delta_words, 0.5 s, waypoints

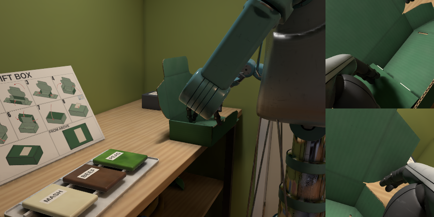R 199 296 1253, -31 95 -10, -69 -15 71, 96, tips 15 -12 123, 21 105 124, 4 106 125. L 152 296 1019, 9 100 0, 71 -6 -70, 96, tips 15 12 123, 21 -104 125, 4 -105 126. Base. Camera 1181, 0 24 97, 100 0 0

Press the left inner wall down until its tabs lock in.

R right 8 up 1 near 55 tipaway 7 ccw 12 tipright 13t500500500i500501500m500500500 L down 2 tipaway 0t500500500i500498500m500499500 B500500500
